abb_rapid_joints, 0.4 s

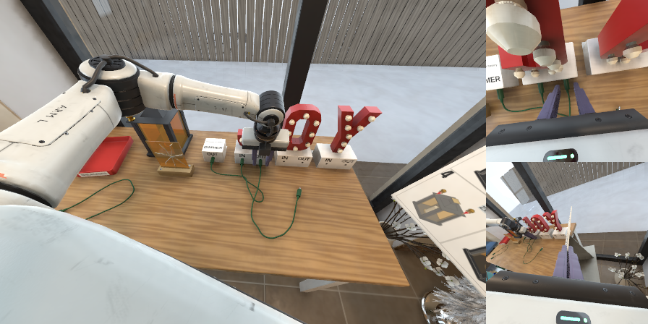R joints 86 90 -69 65 -39 87 -36, 462 -522 301, 54 68 -50, 47 -73 -49, 3. L joints 93 25 -103 92 -103 77 -93, 537 113 48, 24 8 -97, 29 -96 0, 34. Torso joints 283. Base. Head 21 48. Camera 144 29 490, 62 24 -74, 37 -93 0
T_ROB_R: MoveAbsJ [85.8,89.7,-68.7,64.6,-39.5,87.2,-35.8], vmax, fine, tool0;
T_ROB_R: g_MoveTo 2.7;
T_ROB_L: MoveAbsJ [93.3,25.1,-103.2,92.2,-102.6,77.0,-93.3], vmax, fine, tool0;
T_ROB_L: g_MoveTo 34.4;
Set_torso [282.6];
Set_base [0.0,0.0,0.0];
Set_head [21.5,48.1];

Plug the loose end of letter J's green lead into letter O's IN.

T_ROB_R: MoveAbsJ [85.9,89.6,-68.6,64.3,-39.4,87.5,-35.6], vmax, fine, tool0;
T_ROB_R: g_MoveTo 0.2;
T_ROB_L: MoveAbsJ [96.9,17.4,-99.3,94.3,-98.4,81.5,-94.3], vmax, fine, tool0;
